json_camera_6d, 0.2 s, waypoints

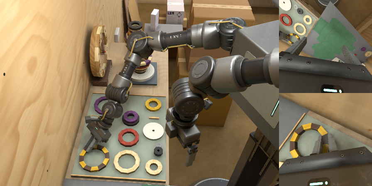R -233 245 1258, -55 81 19, -62 -55 56, 17. L 117 158 831, 0 71 70, 37 65 -66, 110. Base. Camera 1091, 0 -71 -70
{"right": {"position": [-0.233, 0.245, 1.258], "rotation": [-0.557, -0.195, -0.808, -0.620, -0.550, 0.560], "gripper": 0.017}, "left": {"position": [0.117, 0.158, 0.831], "rotation": [0.928, -0.261, 0.264, 0.371, 0.653, -0.660], "gripper": 0.110}, "base": [0.000, 0.000, 0.000]}

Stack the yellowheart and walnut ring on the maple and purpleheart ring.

{"right": {"position": [-0.229, 0.221, 1.247], "rotation": [-0.557, -0.195, -0.808, -0.619, -0.551, 0.560], "gripper": 0.000}, "left": {"position": [0.118, 0.158, 0.830], "rotation": [0.928, -0.261, 0.264, 0.371, 0.653, -0.660], "gripper": 0.110}, "base": [0.000, 0.000, 0.000]}
